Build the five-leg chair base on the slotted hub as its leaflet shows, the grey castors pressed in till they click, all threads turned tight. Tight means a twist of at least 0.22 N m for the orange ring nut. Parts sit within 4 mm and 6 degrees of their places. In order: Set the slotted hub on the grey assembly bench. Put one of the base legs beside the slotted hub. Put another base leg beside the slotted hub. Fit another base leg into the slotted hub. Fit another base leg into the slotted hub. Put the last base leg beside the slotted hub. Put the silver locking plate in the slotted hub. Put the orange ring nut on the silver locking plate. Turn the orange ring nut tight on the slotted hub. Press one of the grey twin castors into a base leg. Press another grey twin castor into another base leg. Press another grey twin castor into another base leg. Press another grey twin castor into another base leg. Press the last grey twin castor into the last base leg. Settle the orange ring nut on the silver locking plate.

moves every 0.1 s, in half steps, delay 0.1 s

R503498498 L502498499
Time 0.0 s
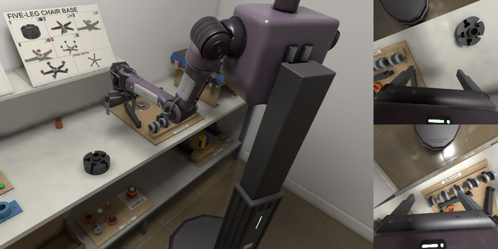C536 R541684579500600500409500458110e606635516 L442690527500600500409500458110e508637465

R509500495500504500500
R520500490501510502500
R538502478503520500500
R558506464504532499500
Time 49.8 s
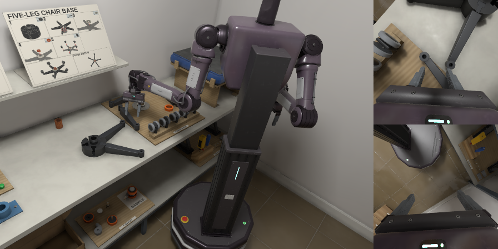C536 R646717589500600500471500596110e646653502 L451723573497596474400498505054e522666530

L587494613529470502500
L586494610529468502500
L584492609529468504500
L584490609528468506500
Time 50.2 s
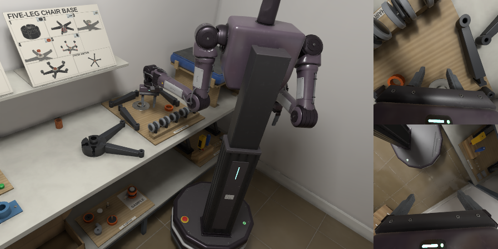C536 R646717589500600500471500596110e646653502 L470722599499600495402498480054e533667536

L585492607526468507500
L584500605521468507500
L580506600520468506500
L568514584517472507500e474504522
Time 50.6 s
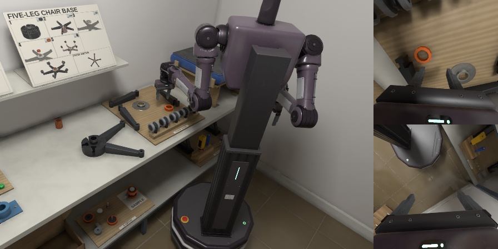C536 R646717589500600500471500596110e646653502 L489721623492599513410499456054e533667536

L553518565512478507500e480502528
L536514542509486505500e488500523
L521508525505492503500e494500515
L509504509e498502508
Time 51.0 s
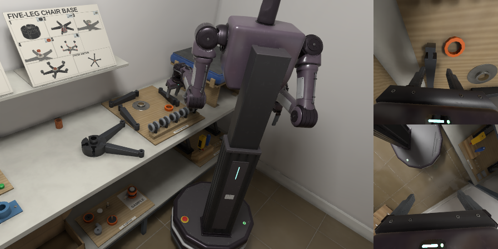C536 R646717589500600500471500596110e645653502 L501724639485597520419500441054e528668541

hold
hold
hold
hold
hold
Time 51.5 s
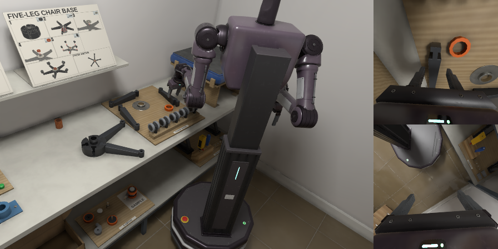C536 R646717589500600500471500596110e646653502 L502725640484597521420500440054e528668542

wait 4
L502500496
hold
hold
hold
L505508498
L510520499
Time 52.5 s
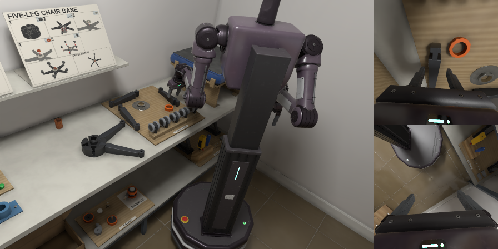C536 R646717589500600500471500596110e646653502 L503725640484597521420500440054e528668541

L507532499
L504538500
L501532498
L499520497
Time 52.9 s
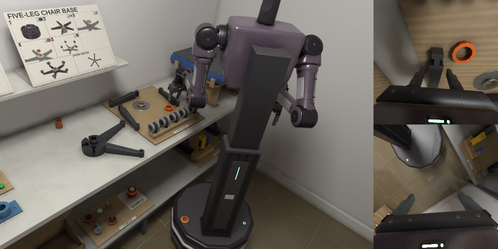C536 R646717589500600500471500596110e646653502 L504732640484597520420500440054e531668542

L501510498
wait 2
L499498497500500500460
L499498497500500500460
L501498498500500500460
hold
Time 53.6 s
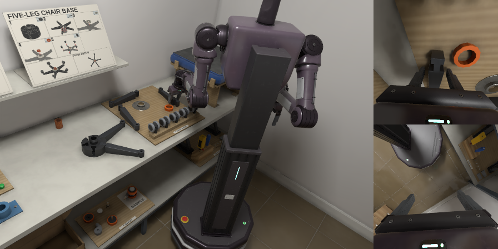C536 R646717589500600500471500596110e646653502 L504735640484597521420500440054e532668543

hold
L499498497500500500460
L499498497500500500467
hold
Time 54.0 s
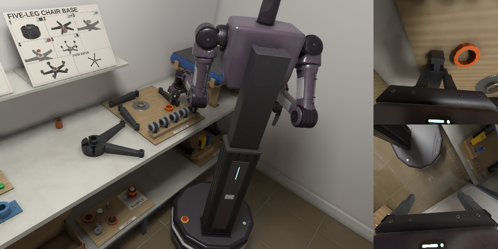C536 R646717589500600500471500596110e646653502 L504735640484597521420500440033e532668542

hold
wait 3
L497486496
L491470491500496500500
L471458473502488501500
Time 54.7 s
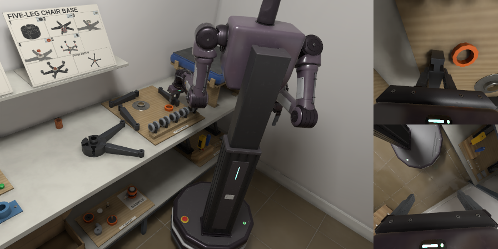C536 R646717589500600500471500596110e646653502 L503733639484597520420500440033e531668542

L449452452500480500500
L429450430499472502500
L418452417499466502500
L412458410499466502500
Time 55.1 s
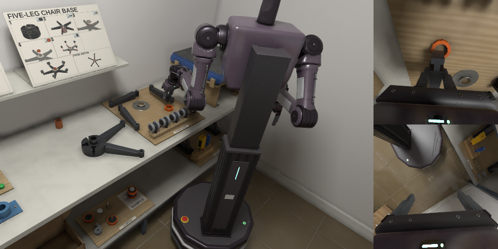C536 R646717589500600500471500596110e646653502 L491723627481597517432499427033e528667535

L413464405498466504500
L414472403496466503500
L413476401496468503500
L415480397498468504500
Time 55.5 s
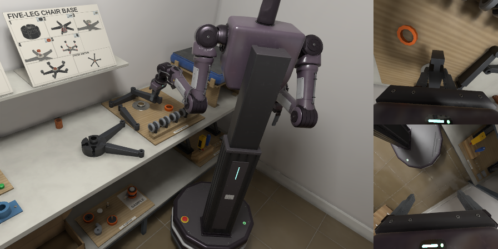C536 R646717589500600500471500596110e646653502 L471716607476597510453497412033e528666526

L417482396498468504500
L417484396499468502500
L417486396499468502500
L418488395499470502500
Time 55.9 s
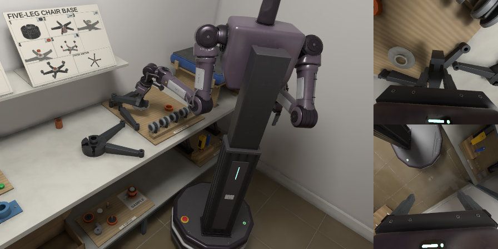C536 R646717589500600500471500596110e646653502 L453712584474597503476496403033e534666526

L418488395499470502500
L420488396499470502500
L420488396501472503500
L421488394501472503500
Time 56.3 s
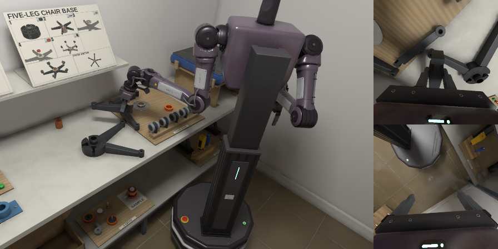C536 R646717589500600500471500596110e646653502 L435710561474596496499496400033e533667533

L423488395502472501500
L423490395502472501500
L424494393502472501500
L424500393502472501500
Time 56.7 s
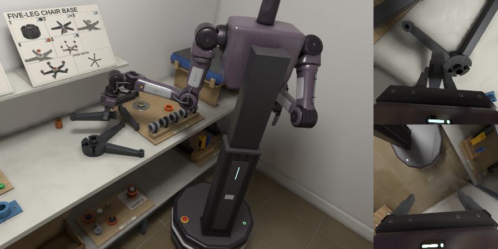C536 R646717589500600500471500596110e646653502 L417708537476597493521498402033e521667540

L424510396502472501500
L427526399502472501500
L433540405499474502500
L444544422498480504500
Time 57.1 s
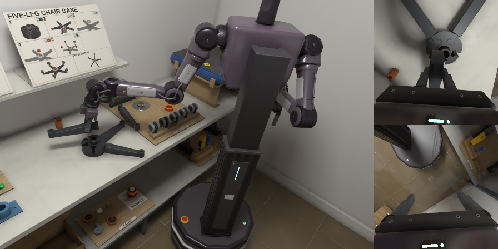C536 R646717589500600500471500596110e645653502 L401713514478597490541500409033e502663540

L457540441498484504500
L473530461498490504500
L485518478498494504500
L494506490
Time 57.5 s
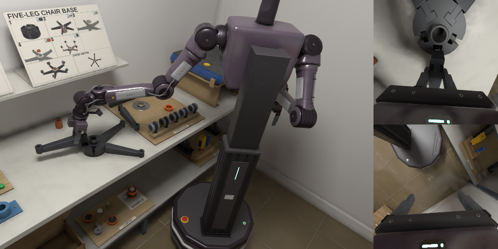C536 R646717589500600500471500596110e645653502 L393722503479597487551500414033e489656538

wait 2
L502498501
L502498501
hold
L502496501
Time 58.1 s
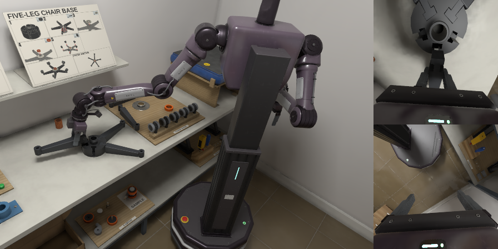C536 R646717589500600500471500596110e645653502 L392722502478597486551499414033e488655538

L503496504
hold
hold
hold
L501496498
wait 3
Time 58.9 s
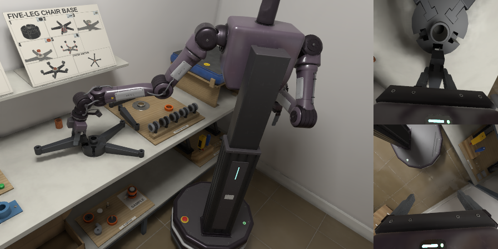C536 R646717589500600500471500596110e645653502 L392722502478597486551500414033e488655538

L503502499499500502500
L505508498
L505510498
L504508500
L504510502
